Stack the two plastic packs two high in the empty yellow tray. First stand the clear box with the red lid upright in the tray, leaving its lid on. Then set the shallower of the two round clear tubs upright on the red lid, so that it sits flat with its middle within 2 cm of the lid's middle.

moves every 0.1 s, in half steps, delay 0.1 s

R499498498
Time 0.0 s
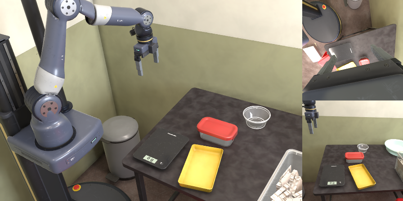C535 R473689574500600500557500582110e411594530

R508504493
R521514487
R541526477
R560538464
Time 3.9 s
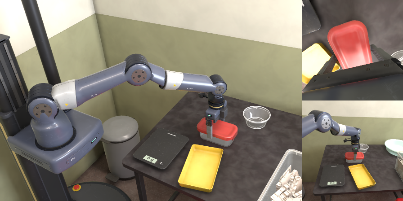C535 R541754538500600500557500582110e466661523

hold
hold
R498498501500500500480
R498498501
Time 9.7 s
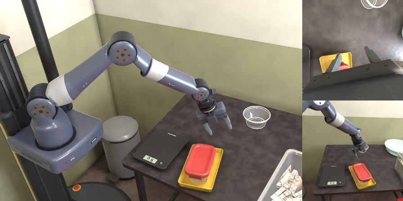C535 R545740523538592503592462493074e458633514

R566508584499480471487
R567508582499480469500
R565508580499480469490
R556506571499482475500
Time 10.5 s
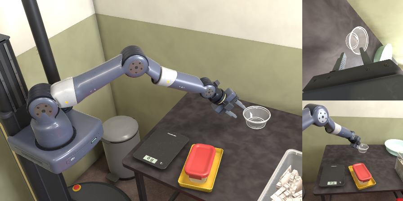C535 R571744554567573516571431516045e463654528

hold
hold
hold
hold
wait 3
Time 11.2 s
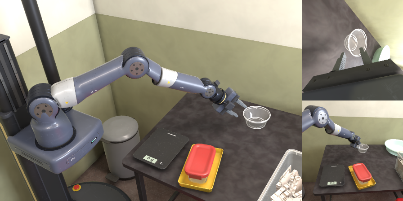C535 R572744555568571516569430517045e463655528

R504512499500500500496
R510526499500500500492
R516538499
R521540502502500499497
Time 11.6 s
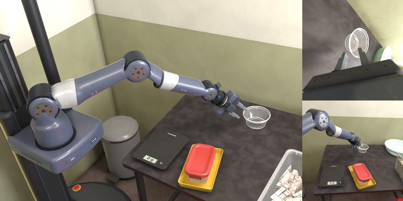C535 R574748555568572516569430517037e464659528

R522536504
R520528504
R511516503
R504506501
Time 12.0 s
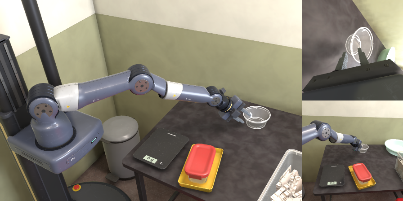C535 R579756556568572517570430517034e466674528

hold
R500500500
hold
R498498501500500500466
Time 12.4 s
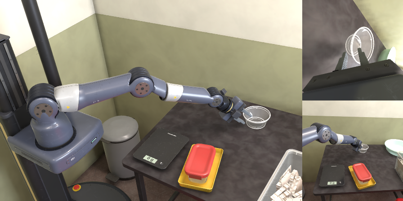C535 R579757556568571517569430517034e466677528

hold
hold
hold
hold
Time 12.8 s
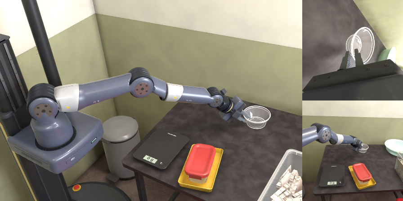C535 R579757556568572517570430517011e466677528

hold
hold
hold
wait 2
R489476497501504502500
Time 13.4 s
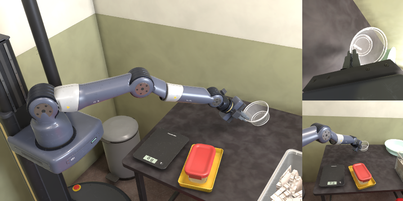C535 R579757556568572517570430517004e466677528

R479452492501510504500
R467426487503520510500
R456418480507528515500
R443418465507532515500
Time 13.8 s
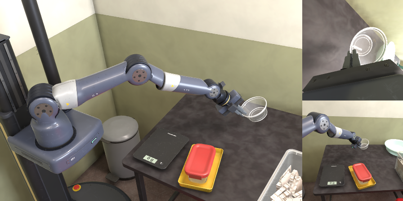C535 R573743553565575510575434504004e464657529

R432432450507532517500
R422452436507534517500
R417474428505534517500
R414486424505534517500
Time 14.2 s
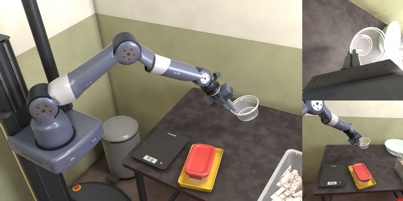C535 R557732541557582499581444482004e457635525

R411492423508534518500
R412494420508534518500
R412494420505534517500
R414494424505534517500
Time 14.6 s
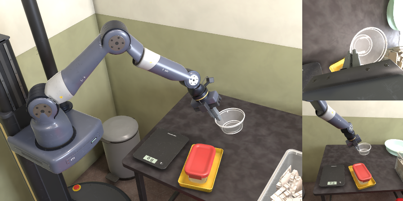C535 R540731526547588492580454461004e452624520

R412494425508534518500
R411496423507534517500
R416500426507532517500
R425510435507528515500
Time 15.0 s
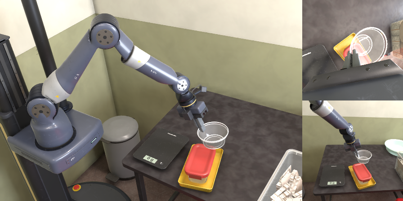C535 R521730510533594487572466440004e445615513

R443518451504524513500
R464520471503516510500
R483516486501508504500
R494508495501504502500
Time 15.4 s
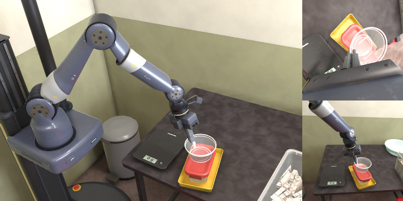C535 R511734501523596486565474428004e443612508

R497502499
hold
hold
R501508502499500496500
R502518506
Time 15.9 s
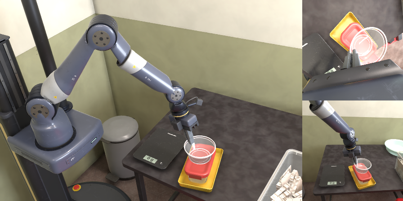C535 R511735500522596486564475427004e444614508

R499518504499500498500
R498512501
R497506499
hold
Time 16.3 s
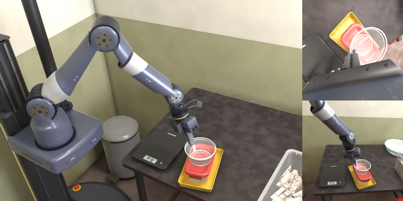C535 R511739501524596485564473428004e446615508

hold
R498500501500500500512
hold
hold
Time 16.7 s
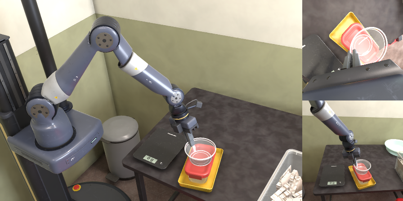C535 R511739501524596485564473428009e446615508

hold
R496488499500500500512
R492468502
R487444506500500500528
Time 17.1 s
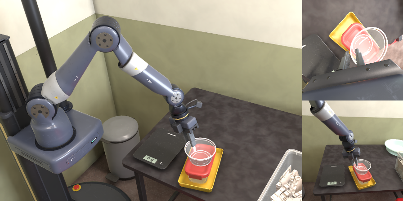C535 R511738501524596485564473428024e446615508

R483424507
R483414507500500500540
R486412509500500500533
R489426505500500500534
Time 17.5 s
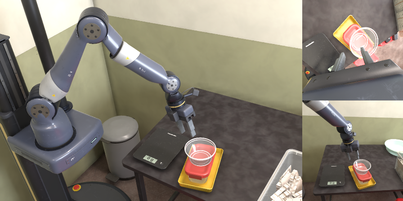C535 R508723503524596485564473428054e436606509

R492448502
R494474502
R496490501
hold
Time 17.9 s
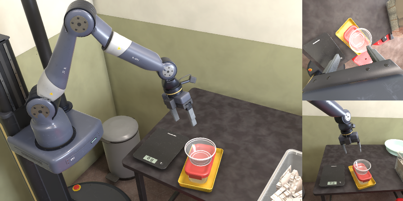C535 R507711504524596485564473428088e429600509

R499498498
hold
hold
hold
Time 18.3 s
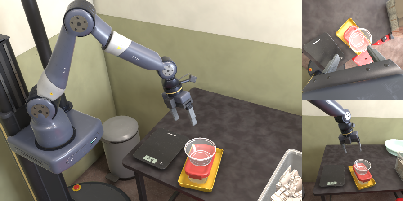C535 R507711504524596485564473428088e429600509

hold
hold
hold
hold
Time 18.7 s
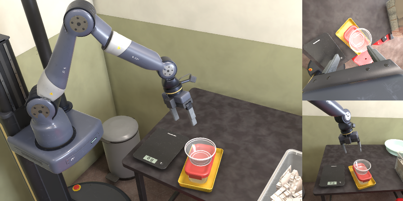C535 R507711504524596485564473428088e429600509

hold
